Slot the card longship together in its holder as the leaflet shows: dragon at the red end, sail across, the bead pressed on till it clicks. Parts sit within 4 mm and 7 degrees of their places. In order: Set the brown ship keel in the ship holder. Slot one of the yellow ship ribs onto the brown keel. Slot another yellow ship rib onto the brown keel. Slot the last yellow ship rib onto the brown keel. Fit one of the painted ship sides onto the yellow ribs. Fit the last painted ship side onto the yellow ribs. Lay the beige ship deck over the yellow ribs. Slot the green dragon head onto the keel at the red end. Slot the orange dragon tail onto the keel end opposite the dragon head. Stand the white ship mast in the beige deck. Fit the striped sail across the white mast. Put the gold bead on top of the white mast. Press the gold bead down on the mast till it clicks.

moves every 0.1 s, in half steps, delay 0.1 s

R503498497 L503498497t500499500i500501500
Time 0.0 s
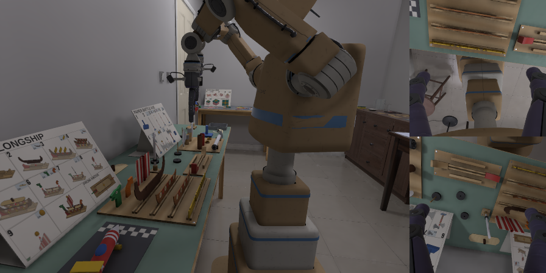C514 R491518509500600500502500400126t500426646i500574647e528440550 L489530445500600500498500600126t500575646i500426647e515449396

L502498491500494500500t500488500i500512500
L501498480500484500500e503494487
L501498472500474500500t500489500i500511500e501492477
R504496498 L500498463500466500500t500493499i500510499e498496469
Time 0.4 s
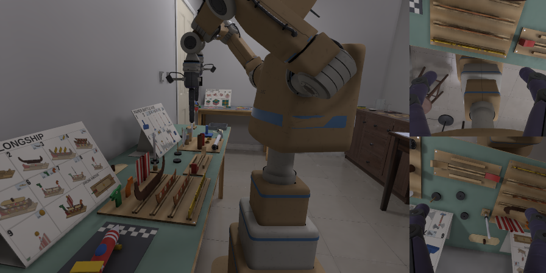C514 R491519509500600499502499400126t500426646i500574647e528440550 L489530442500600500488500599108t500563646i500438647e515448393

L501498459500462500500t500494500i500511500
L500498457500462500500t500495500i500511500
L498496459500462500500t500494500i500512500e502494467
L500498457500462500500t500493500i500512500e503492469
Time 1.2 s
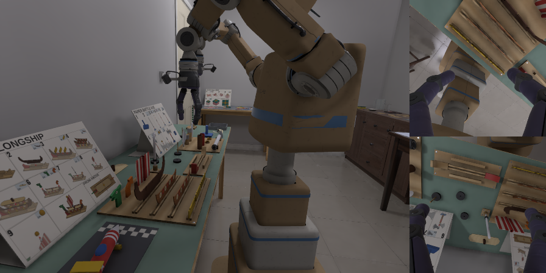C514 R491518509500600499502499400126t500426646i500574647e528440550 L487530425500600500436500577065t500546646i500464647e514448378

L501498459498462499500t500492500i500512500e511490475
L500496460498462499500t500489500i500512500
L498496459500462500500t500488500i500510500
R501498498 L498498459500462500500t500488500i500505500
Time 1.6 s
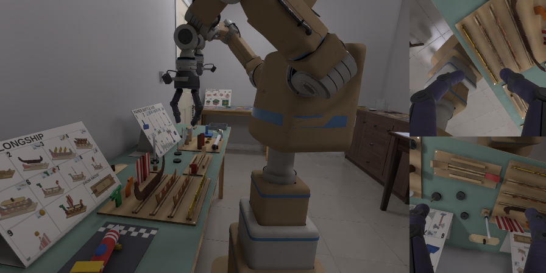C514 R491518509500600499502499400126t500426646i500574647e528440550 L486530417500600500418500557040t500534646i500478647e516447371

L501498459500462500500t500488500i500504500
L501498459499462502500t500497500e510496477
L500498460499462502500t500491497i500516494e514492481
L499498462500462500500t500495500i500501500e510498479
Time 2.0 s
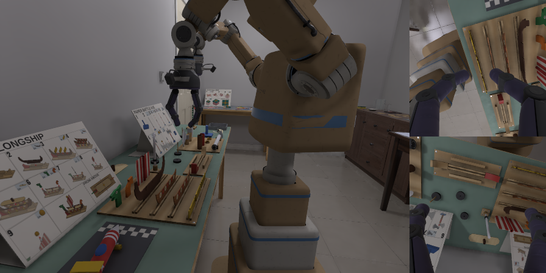C514 R491518509500600500502500400126t500426646i500574647e528440550 L486530408500600500405500531024t500524646i500483646e518447365

L500498460500462500500t500489497i500513495
L498498459498462499500t500482493i500521489
L500498463498468499500t500501501i500494502
L501498474500474500500t500506503
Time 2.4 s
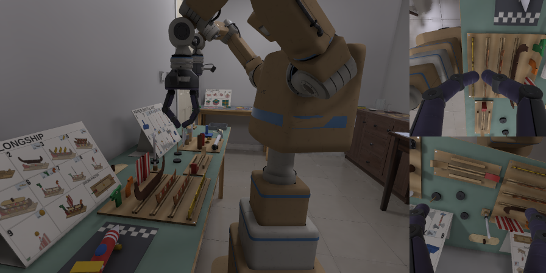C514 R491518509500600500502500400126t500426646i500574647e528440550 L485530401501600500400501506000t500511642i500497641e519448359

L502496483500484500500
hold
hold
L503498503499500502500
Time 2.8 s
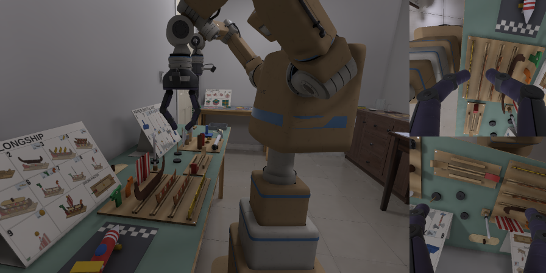C514 R491518509500600500502500400126t500426646i500574647e528440550 L485530398501600500400501498020t500519646i500482647e519448357

hold
R503496500 L503496500
R503486500e478510507 L503486500e487506494
R503468500e460512513 L503468500e477504490
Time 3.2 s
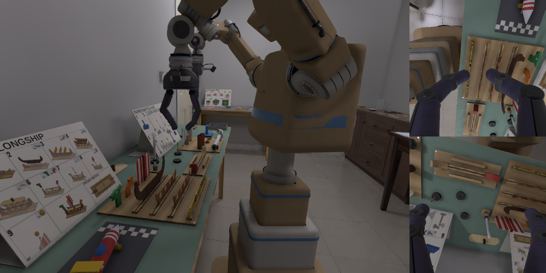C514 R491517509500600500502500400126t500426646i500574647e527441551 L485529399500600500400500498021t500519646i500482647e519448357

R503454500e464494508 L503454500e474496491
R503448500e484470500 L503450500e484480497
R503446500e495458496 L503448500e493466502
R504458498e495460496 L504456498e496462505
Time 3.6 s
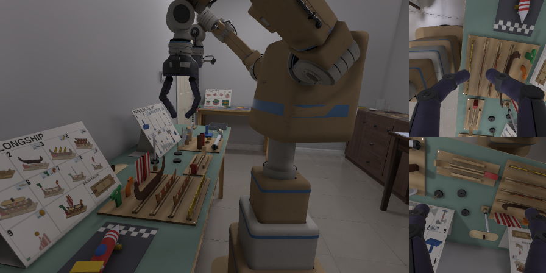C514 R491507509500600499502499400126t500426646i500574647e523436552 L485519399500600500400500498021t500519646i500482647e516444355

R504474498e494470498 L503474500e495472503
hold
hold
hold
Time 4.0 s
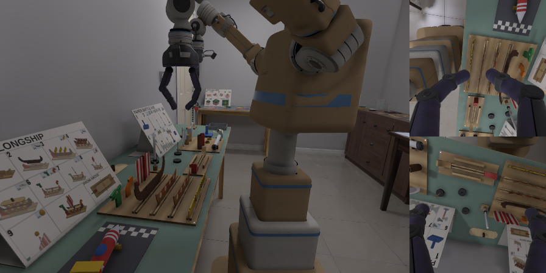C514 R491504509500600500502500400126t500426646i500574647e523432552 L485516399501600500400501498021t500519646i500482647e515440356

R503496500
hold
B500498499
B500491497
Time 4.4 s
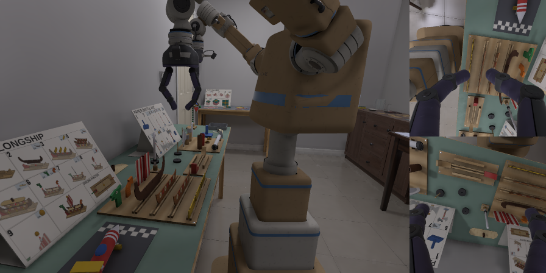C514 R491504509500600500502500400126t500426646i500574647e523432553 L485516399500600500400500498021t500519646i500482647e515440356

B501480493
B501468489
B501457485
B501448482
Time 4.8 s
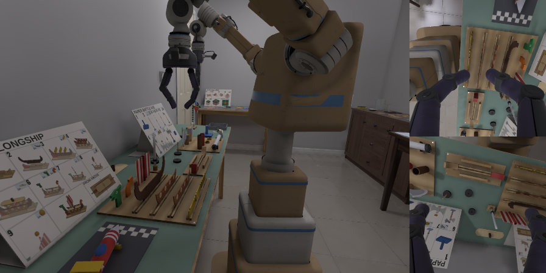C514 R492504523500600500499500400126t500426646i500574647e526432567 L482516414500600500400500501021t500519646i500482647e512440371

B502441480
B502437478
B501432477
B501432477
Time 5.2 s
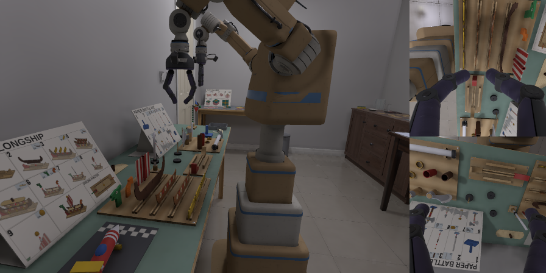C514 R496504555500600500493500400126t500426646i500574647e532432595 L479516445500600500400501507021t500519646i500482647e506440400

B501431476
B501435477
B501440479
B501447482
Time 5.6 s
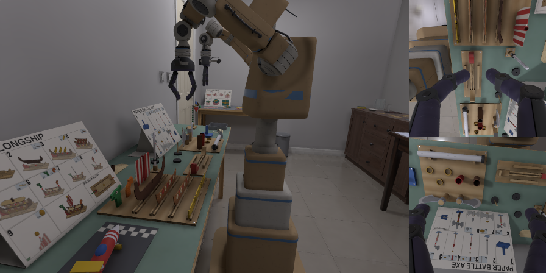C514 R502504588500600499486499401126t500426646i500574647e541432625 L479516480500600499401500514021t500519646i500482647e502440432

B501458485
B501467489
B501479493
B500490497
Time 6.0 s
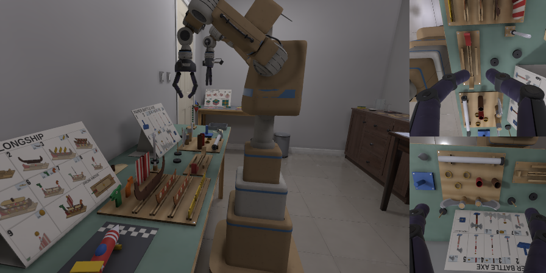C514 R506504604500600499483499401126t500426646i500574647e546432640 L479516497500600499402500517021t500519646i500482647e501440448

hold
hold
hold
hold
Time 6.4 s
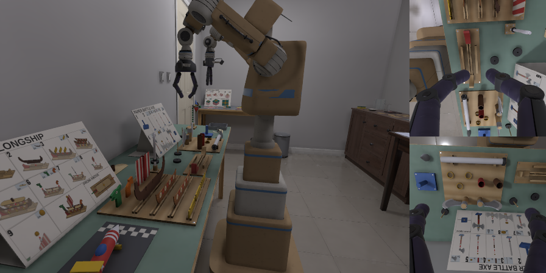C514 R507504604500600500483500401126t500426646i500574647e546432641 L479516497500600500402500517021t500519646i500482647e501440450

R507508514e506500505 L500510494e500500497
R512522523e514500515 L494524482e504500490
R520540541e528504529 L485544466e503502481
R526554559e535508539 L480564453e501508477
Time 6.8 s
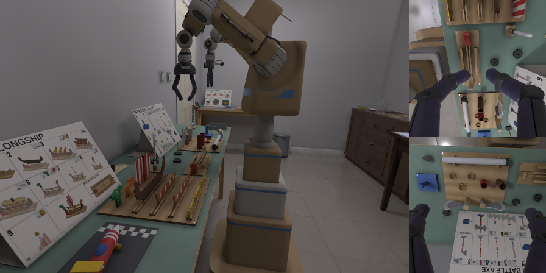C514 R509509610500600500483500401126t500426646i500574647e550432645 L477521494500600499402501517021t500519646i500482647e502440447

R531562572e536524550 L476576445e492524472
R532562576e531538556 L473578442e485544468
R532558573 L471580438e480558465
R527546563502500501500 L473580437
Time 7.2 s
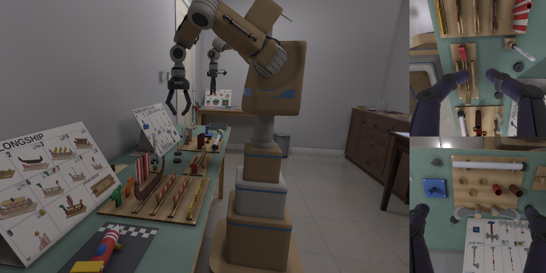C514 R515523625500600499483499401126t500426646i500574647e558439656 L471538482501600499402501517021t500519646i500482647e499448441

R520528541 L474578438
R515514526 L473578437
R508504512 L471578435e490564475
L470576437e491568477
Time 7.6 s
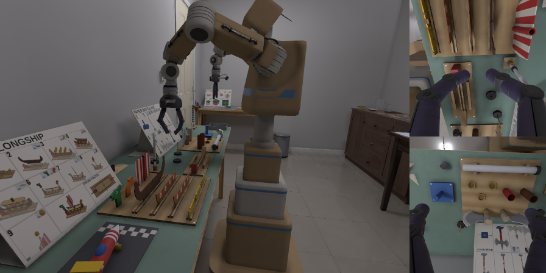C514 R518527631500600499483499401126t500426646i500574647e562444661 L465555470501600500402501517021t500519646i500482647e497460434

L470574434e494568479
L468572433e495562488
L470572431e497562492
L468568433e494562495
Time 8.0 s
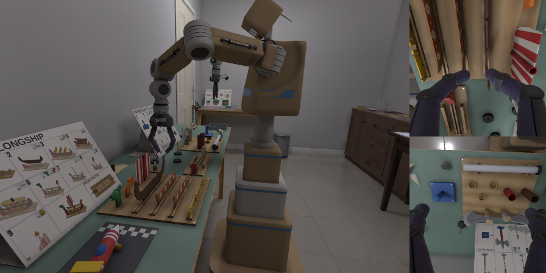C514 R518527631500600500483500402126t500426646i500574647e562443661 L457571456501600500402501517021t500519646i500482647e496473431

L471560438
L476548448
L483532464
R503498500 L491518479
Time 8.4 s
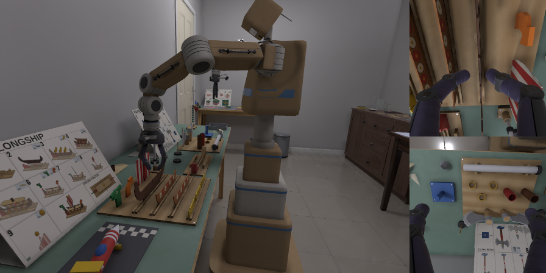C514 R518527631500600500483500402126t500426646i500574647e562443661 L452582445501600500402501517021t500519646i500482647e495482431

L497504492
hold
R503498500
hold
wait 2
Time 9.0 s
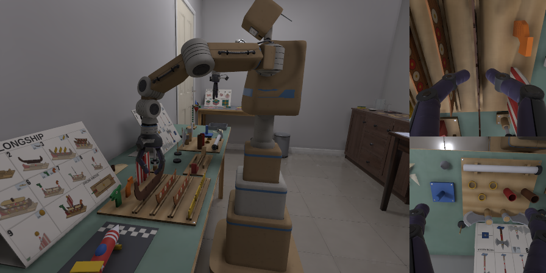C514 R518527631500600500483500401126t500426646i500574647e562443661 L451583444500600500402500517021t500519646i500482647e495483432

R503496500 L504496501
R504496501 L506494502
R504496501
hold
hold
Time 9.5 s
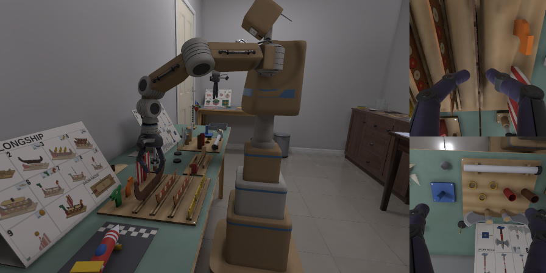C514 R518527631500600500483500402126t500426646i500574647e562443661 L451583444500600500402500517021t500519646i500482647e495482431

L503514497500498500500
L503530497
L501548496e496546517
L504556495
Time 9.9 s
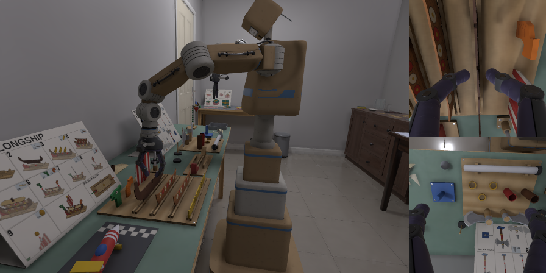C514 R518527631500600500483500402126t500426646i500574647e562443661 L451589443501600500401501517021t500519646i500482647e495487433

L503548497
L501532498
hold
L504502501
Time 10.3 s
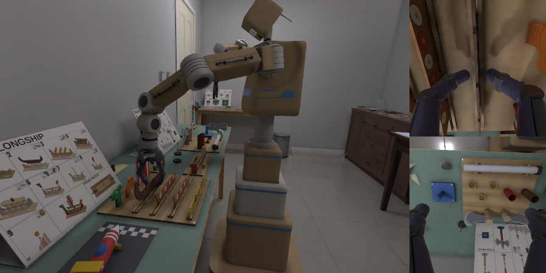C514 R518527631500600500483500402126t500426646i500574647e562444661 L451597443501600500401501517021t500519646i500482647e495493436

hold
Lt500495500i500505500
hold
Lt500495500i500505500
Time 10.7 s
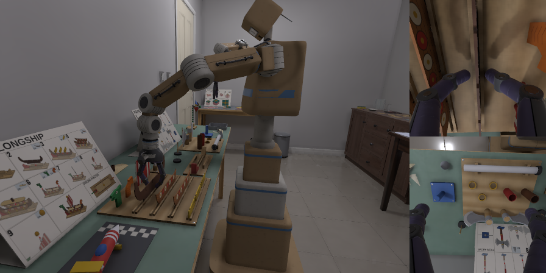C514 R518527631500600500483500402126t500426646i500574647e562444661 L451597443500600500401500516015t500516646i500484647e495493435

Lt500495500i500506500
Lt500495500i500505500
Lt500495500i500506500
Lt500495500i500506500
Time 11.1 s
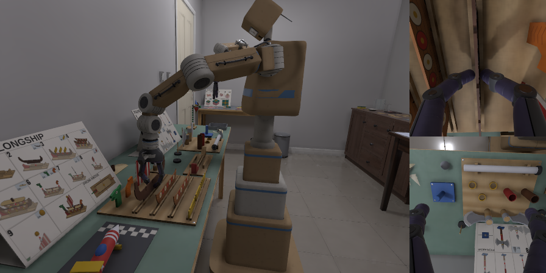C514 R518527631500600500483500402126t500426646i500574647e562444661 L451597443500600500401500516003t500510646i500490647e495493435

Lt500495500i500506500
Lt500496498i500507497
Lt500488493i500519489
Lt500481488i500530480
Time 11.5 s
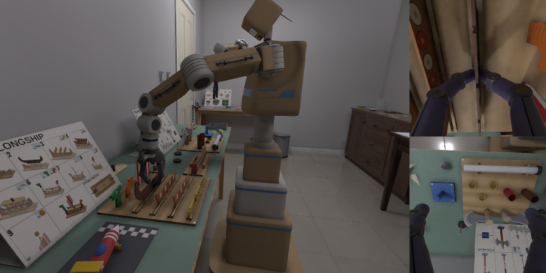C514 R518527631500600500483500402126t500426646i500574647e562444661 L451597443500600500401500516000t500508646i500493647e495493435

Lt500478487i500532479
hold
hold
L502480501
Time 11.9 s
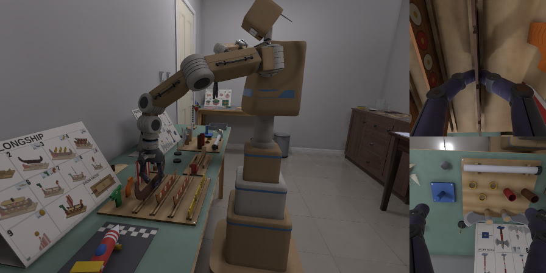C514 R518527631500600500483500402126t500426646i500574647e562444661 L451597443500600500401500516000t500507645i500494646e495493435

L503464505
L516448527
L534442553501498498500
L544446578
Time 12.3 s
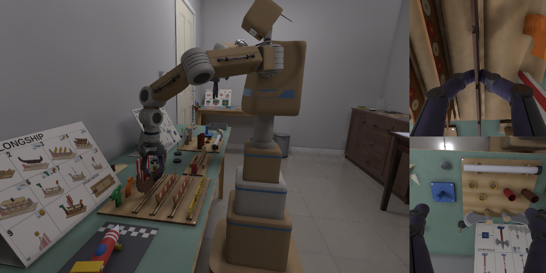C514 R518527631500600500483500402126t500426646i500574647e562443661 L454588449500600500401500516000t500507645i500494646e496487431

L552458593500500497500
L554470600
L556474604
L555480601500500497500
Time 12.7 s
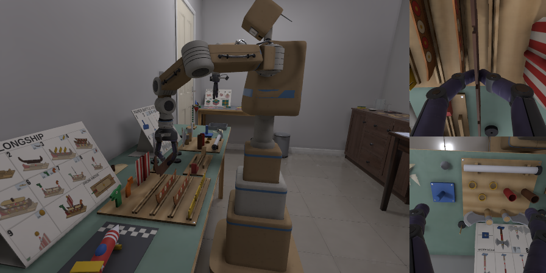C514 R518527631500600500483500402126t500426646i500574647e562443661 L465581468501600500401501516000t500507645i500494646e494484433

L558484604
L557492602e476502564
L556496604
L556500604500500497500
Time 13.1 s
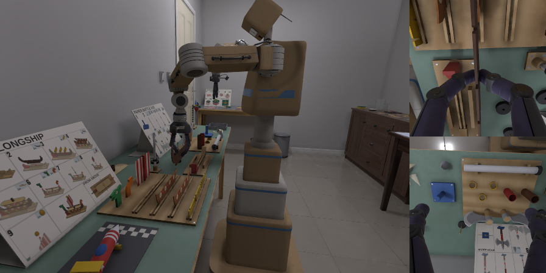C514 R518527632500600500483500402126t500426646i500574647e562443661 L477580490501600499401501516000t500507645i500494646e490484446

L558504604
L557512602503500497500
L555522598
L549534584501500498500
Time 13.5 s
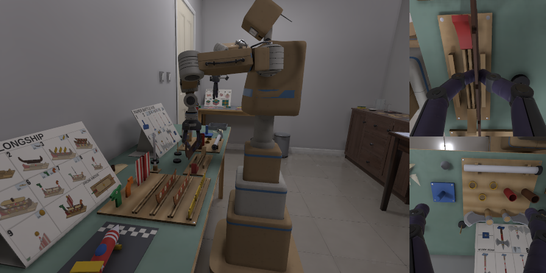C514 R518527632500600500483500402126t500426646i500574647e562443661 L489583511503600499401503516000t500507645i500494646e488489465

L537542564
L521538537
L511530515
L503516503
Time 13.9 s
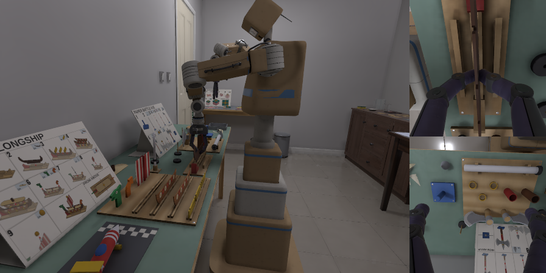C514 R518527632500600500483500401126t500426646i500574647e562443661 L494591521504600499401504516000t500507645i500494646e490496475

hold
hold
hold
L503500497501500498500
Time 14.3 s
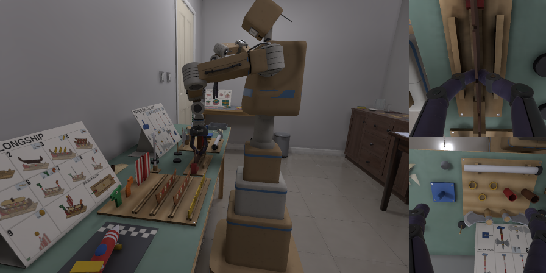C514 R518527632500600500483500402126t500426646i500574647e562443661 L494591521504600499401504516000t500506645i500494646e490496475

L503506497500500497500
L503510497500500497500
L503510497
R503496497 L503508497
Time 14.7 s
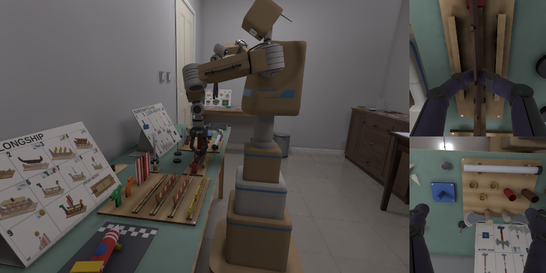C514 R518527632500600500483500402126t500426646i500574647e562443661 L495593521505600499401505516000t500506645i500494646e491498475

L501508496
L501506496
L501502498
hold
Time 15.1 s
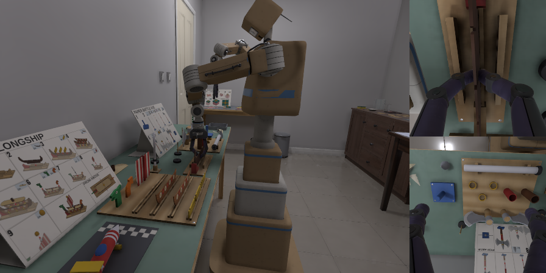C514 R518527632500600500483500402126t500426646i500574647e562443661 L495595521505600499401505516000t500506645i500493646e491499475

hold
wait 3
L501498496
L500498494
hold
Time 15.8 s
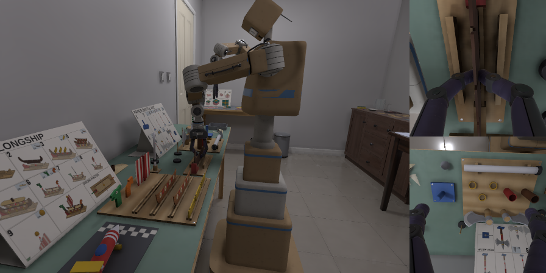C514 R518527632500600500483500402126t500426646i500574647e562443661 L495595521505600499401505516000t500506645i500493646e491499475

hold
hold
L501492498
L501486498
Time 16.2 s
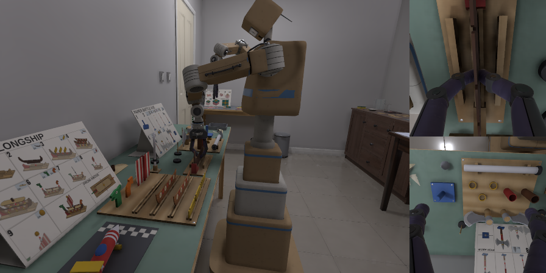C514 R518527632500600500483500402126t500426646i500574647e562443661 L494595521505600499401505516000t500506645i500493646e491498475

L501484498
L503486497
L503488497498500499500
L501492496
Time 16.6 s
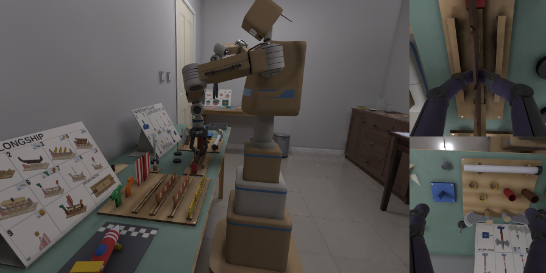C514 R518527632500600500483500402126t500426646i500574647e562443661 L495592521505600499401505516000t500506645i500494646e491497475

L501494496498502499500
L503496497
hold
hold
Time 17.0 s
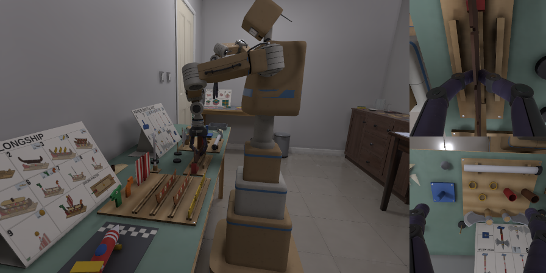C514 R518527632500600500483500402126t500426646i500574647e562443661 L494592520506600498402506517000t500506645i500494646e490496475

hold
L501502498500498497500
L501506498500498494500
L501508498
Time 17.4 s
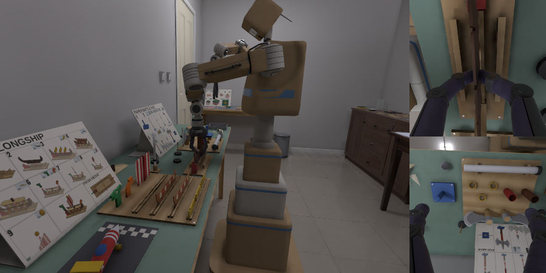C514 R518527632500600500483500402126t500426646i500574647e562443661 L494593520508600498402508516000t500506645i500494646e491497475

L501508498t500480489i500532479
L501508498
L503508497
L503506497
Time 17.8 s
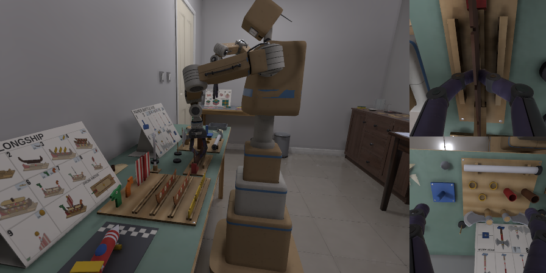C514 R518527632500600500483500402126t500426646i500574647e562443661 L495595521509600498402509516000t500507645i500494646e491498476

L501506498
L501508498
L501508498
L503508497
